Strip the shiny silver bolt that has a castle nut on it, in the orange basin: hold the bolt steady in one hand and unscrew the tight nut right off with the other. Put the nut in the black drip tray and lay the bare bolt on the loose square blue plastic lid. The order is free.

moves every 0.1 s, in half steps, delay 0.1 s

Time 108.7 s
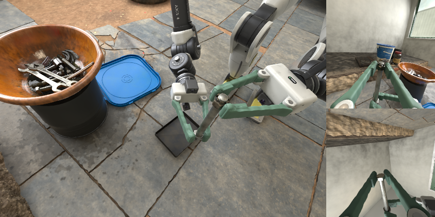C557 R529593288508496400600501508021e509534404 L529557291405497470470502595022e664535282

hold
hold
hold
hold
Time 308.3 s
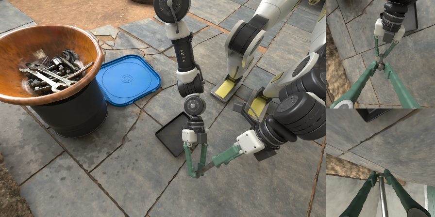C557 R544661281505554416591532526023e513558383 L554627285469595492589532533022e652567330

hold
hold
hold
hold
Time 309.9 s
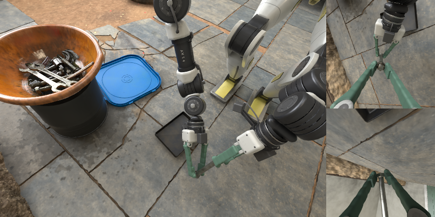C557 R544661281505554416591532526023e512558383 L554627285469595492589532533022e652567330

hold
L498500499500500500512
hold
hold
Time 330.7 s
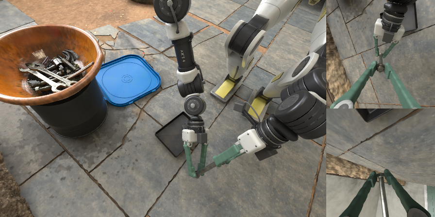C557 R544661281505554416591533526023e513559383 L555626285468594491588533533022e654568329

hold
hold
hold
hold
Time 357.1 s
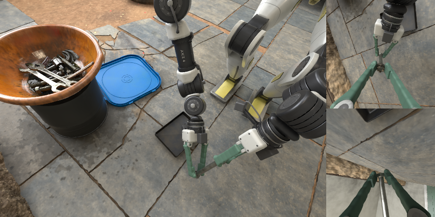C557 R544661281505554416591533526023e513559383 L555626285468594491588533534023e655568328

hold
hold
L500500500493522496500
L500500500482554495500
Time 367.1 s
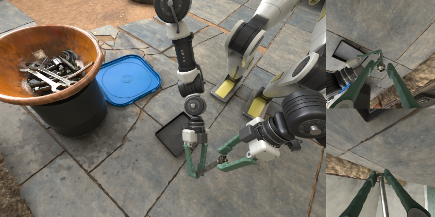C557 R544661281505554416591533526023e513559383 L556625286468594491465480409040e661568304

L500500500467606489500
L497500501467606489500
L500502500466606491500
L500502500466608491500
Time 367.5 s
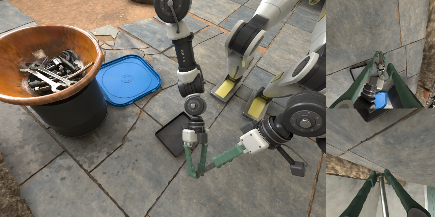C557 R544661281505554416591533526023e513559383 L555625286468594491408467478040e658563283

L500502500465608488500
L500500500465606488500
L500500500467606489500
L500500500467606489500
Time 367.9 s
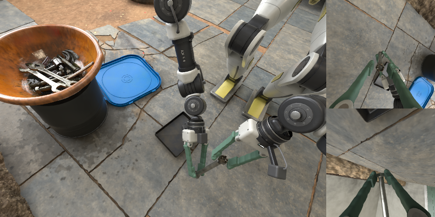C557 R544661281505554416591533526023e513559383 L556626285469595491421480558040e652554266

L500500500466606491500
L499500502466606491500
L500500500469596490500
L500498500475580491500
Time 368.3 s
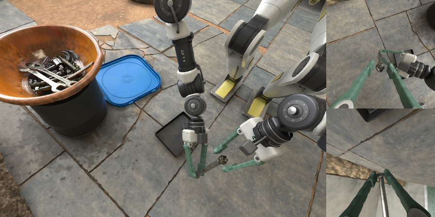C557 R544661281505554416591533526023e513559383 L556626286468594491476501597040e647546256

L500498500487548495500
L500500500496518500500
hold
hold
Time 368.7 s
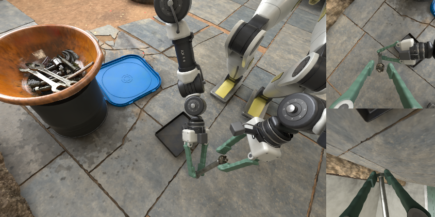C557 R544661281505554416591533526023e513559383 L556625285468595492515514598040e644541251

hold
hold
hold
L500500500500500500460
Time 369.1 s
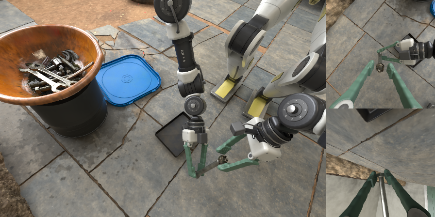C557 R544661281505554416591533526023e513559383 L556626286468594492514513598040e644541251

hold
hold
hold
hold
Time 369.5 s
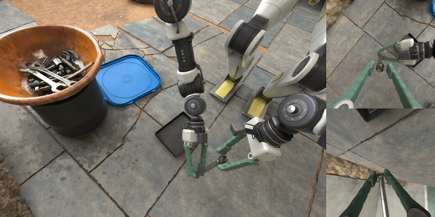C557 R544661281505554416591533526023e513559383 L556626286468594492514513598026e644541251

hold
hold
hold
hold
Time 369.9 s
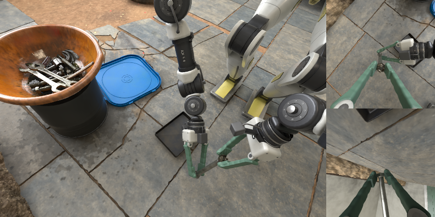C557 R544661281505554416591533526023e513559383 L556626286468594492514513598022e644541251

hold
L500498500500496500500
L500498500511470501500
L500500500520438504500
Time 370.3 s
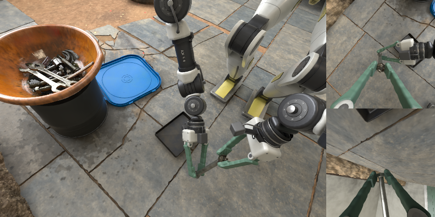C557 R544660281505554416591533526023e513559383 L556625286468595492511513599022e645542252

L500500500528414508500e528544545
L502500501532400508500
L500500500535394510500
L500500500535392510500
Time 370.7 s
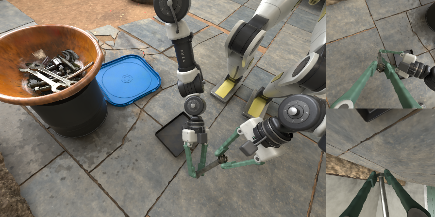C557 R544660281505554416591533526023e513559383 L555625285468595492449490585022e651552263

L500500500536392508500
L501500503536392508500
L499500502535392510500
L499500502534394509500
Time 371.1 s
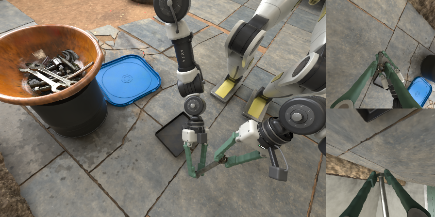C557 R544661281505554416591533527023e513559383 L556625286468595492406470518022e656561278

L500498500535394507500
L502500501536392508500
L502500501535392510500
L499500502535394510500
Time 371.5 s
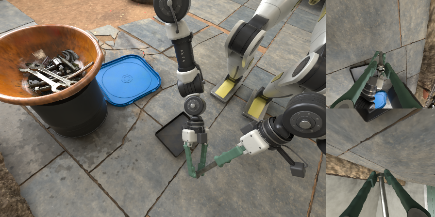C557 R544661281505554416591533527023e513559383 L556625285468594492427470439022e660567297

L499500502536394508500
L499500502536394508500
L499500502536392508500
L499498502535392510500
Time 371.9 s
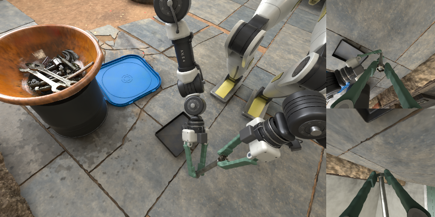C557 R544661281505554416591533527023e513559383 L556625285469595492495490401022e661568310

L499498502535394510500
L499500502535394510500
L497500501535392510500
L497500501535392507500
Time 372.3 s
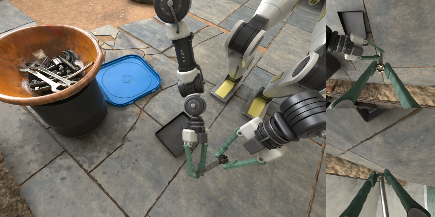C557 R544661281505554416591533526023e513559383 L556625285468594492567516428022e661569319

L497498501535394507500
L499500502534396509500
L499500502532404508500
L499500502528416506500
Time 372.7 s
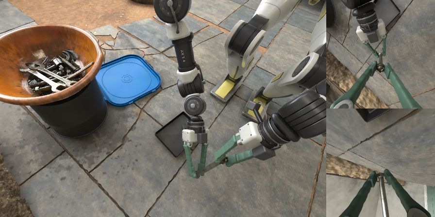C557 R544661281505554416591533526023e513559383 L556625285468594492595532501022e658568325

L499500502516448504500
hold
L500500500501498498500
hold
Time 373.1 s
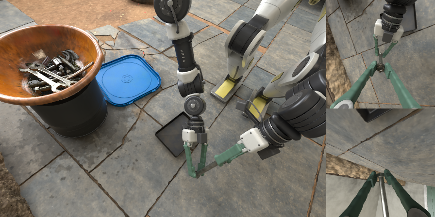C557 R544661281505554416591533526023e513559383 L556625286468594491588533534022e656568327

hold
hold
hold
hold
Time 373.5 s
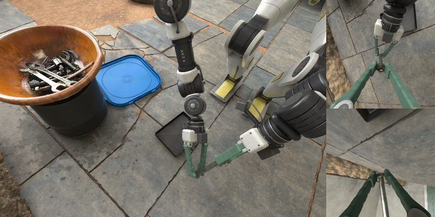C557 R544661281505554416591533526023e513559383 L556625286468594491588533534022e656568327

hold
L500500500
hold
hold
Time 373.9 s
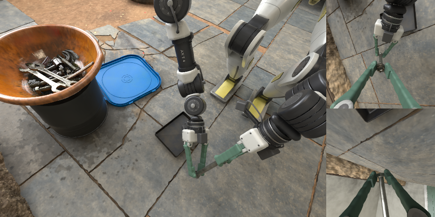C557 R544661281505554416591533526023e513559383 L556625286468594491588533534022e656568327

hold
hold
hold
hold
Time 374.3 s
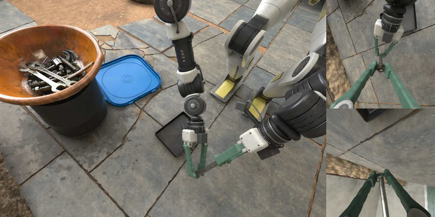C557 R544661281505554416591533526023e513559383 L556625285468594491588533534022e656568327

hold
hold
hold
hold
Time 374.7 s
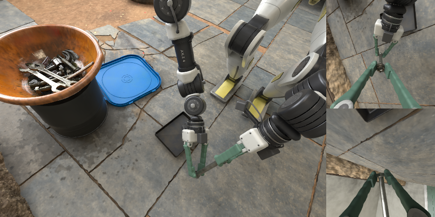C557 R544661281505554416591533526023e513559383 L556625286468594491588533534022e656568327

hold
hold
hold
hold
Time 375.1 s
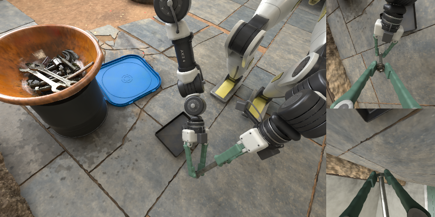C557 R544661281505554416591533526023e513559383 L556625286468594491588533534022e656568326

hold
hold
hold
hold
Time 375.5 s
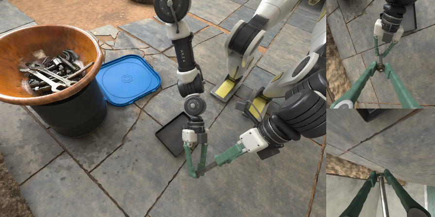C557 R544661281505554416591533526023e513559383 L556625285468594491588533534022e656568327

hold
hold
hold
hold
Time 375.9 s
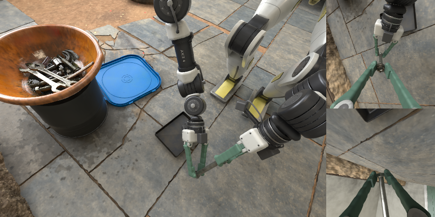C557 R544661281505554416591533526023e513559383 L556625286468595491588533534022e656568326

hold
hold
hold
hold
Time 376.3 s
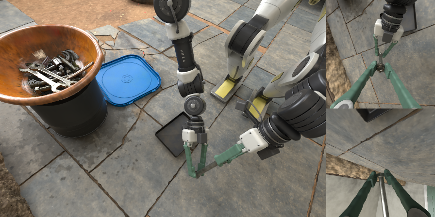C557 R544661281505554416591533526023e513559383 L556625286468595491588533534022e656568326

hold
hold
hold
hold
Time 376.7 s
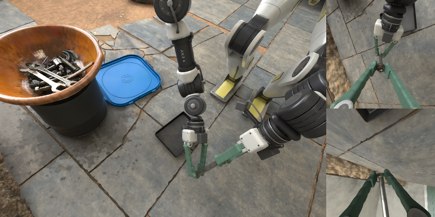C557 R544661281505554416591533526023e513559383 L556625286468595491588533534022e656568326

hold
hold
hold
hold
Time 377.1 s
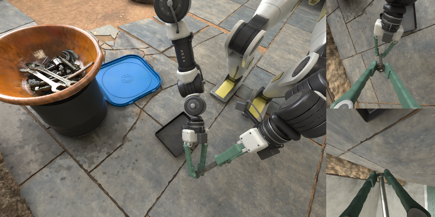C557 R544661281505554416591533526023e513559383 L556625285468595491588533534022e656568326

hold
hold
hold
hold
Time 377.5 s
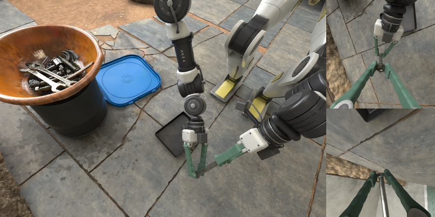C557 R544661281505554416591533526023e513559383 L556625286468595491588533534022e656568326

hold
hold
hold
hold
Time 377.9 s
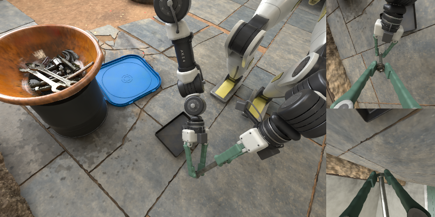C557 R544661281505554416591533526023e513559383 L556625285468595491588533534022e656568326

hold
hold
hold
hold
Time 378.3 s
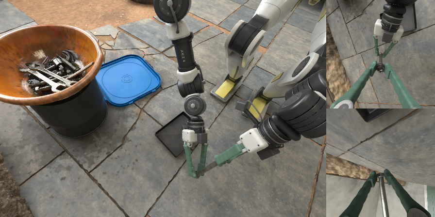C557 R544661281505554416591533526023e513559383 L556625286469595491588533534022e656568326

hold
hold
hold
L500500500500500500518
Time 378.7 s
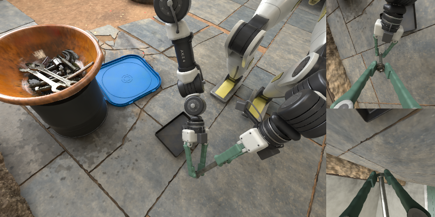C557 R544661281505554416591533526023e513559383 L556625285468595491588533534022e656568326

hold
hold
hold
L500500500498504499500
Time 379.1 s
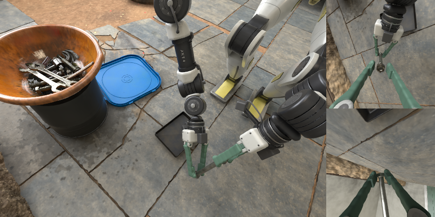C557 R544661281505554416591533526023e513559383 L556625286468594491588533534040e656568327

L500500500490530497500
L500500500480562494500
L500498500472586492500
L500498500466600491500
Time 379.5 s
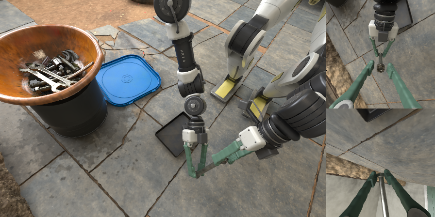C557 R544661281505554416591533526023e513559383 L556625286469595492595531502040e658569323

L500500500465606490500
L500500500466608491500
L500500500466608491500
L500500500466606491500
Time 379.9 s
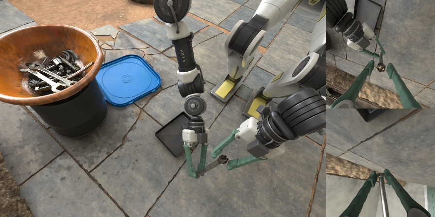C557 R544661281505554416591533526023e513559383 L556625285469595491568516428040e662569316

L500500500466606491500
L499500502466606491500e495498463
L499500502466608491500
L500500500465608488500
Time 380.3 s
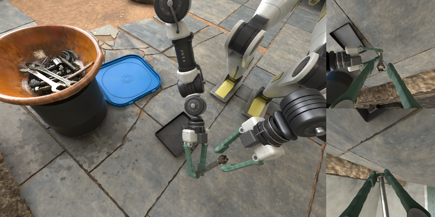C557 R544661281505554416591533526023e513559383 L556625286468594491506492400040e662568309

L500500500465606488500
L500500500466606491500
L499502502466606491500
L499500502467606489500
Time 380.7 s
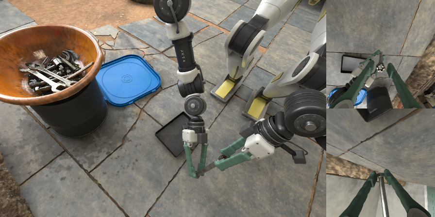C557 R544661281505554416591533526023e513559383 L556625285468594491427469439040e660566293

L500500500467606489500
L499500502467608489500
L500502500465608488500
L500500500465606490500
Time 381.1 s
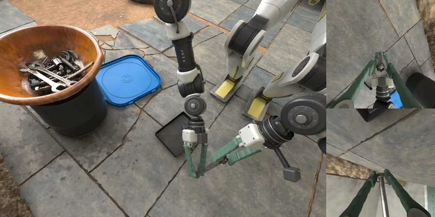C557 R544661281505554416591533526023e513559383 L556625286469595491406470518040e655559275

L500500500466606491500
L500500500467606489500
L500500500467606489500
L500500500467606489500
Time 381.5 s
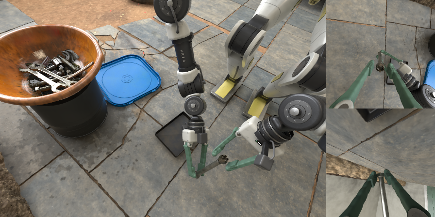C557 R544661281505554416591533526023e513559383 L556625286469595491447491584040e649549260

L500500500469598490500
L500500500474584493500
L500500500484552496500
hold
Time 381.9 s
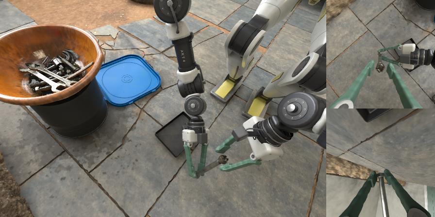C557 R544661281505554416591533526023e513559383 L556625285468594491511513599040e644542252

hold
hold
hold
hold
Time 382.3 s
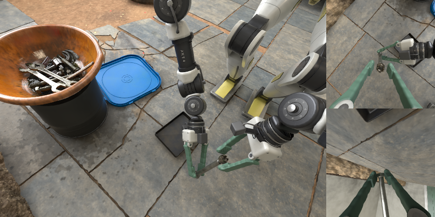C557 R544661281505554416591533526023e513559383 L556625285468594491514514598040e644542252

hold
hold
L500500500500500500460
hold
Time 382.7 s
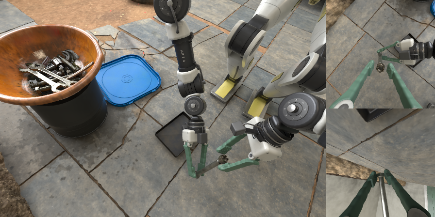C557 R544661281505554416591533526023e513559383 L556625285468595491514514598040e644542252

L500498500
hold
hold
hold
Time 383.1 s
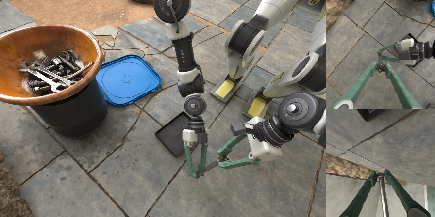C557 R544660281505554416591533526023e513559383 L556625286469595491514514598023e644542252

hold
hold
L500498500500498500500
L500498500508474502500
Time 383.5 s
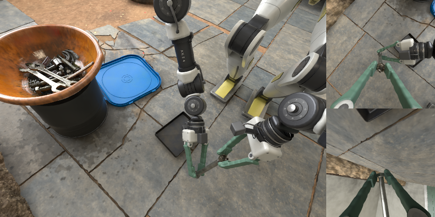C557 R544660281505554416591533526023e513559383 L556625286469595491514513598022e644542252

L500498500520442506500
L500498500528414508500
L502498501534400509500
L502500501535394510500
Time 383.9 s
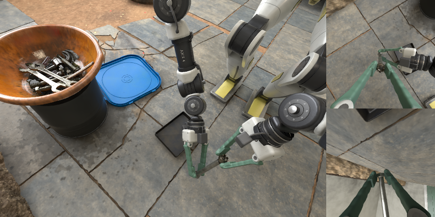C557 R544660281505554416591532526023e512559383 L556625285468594491467498595022e649549259

L502500501535394510500
L500498500536394508500
L500498500536392508500
L501498503536392508500
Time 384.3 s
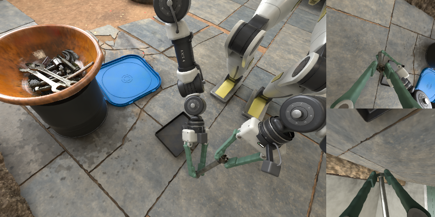C557 R544660281505554416591532526023e512559383 L556625285468594492417476550022e653556269

L501498503534392509500e520540595
L499498502534394509500
L502498501535394510500
L502498501536392508500
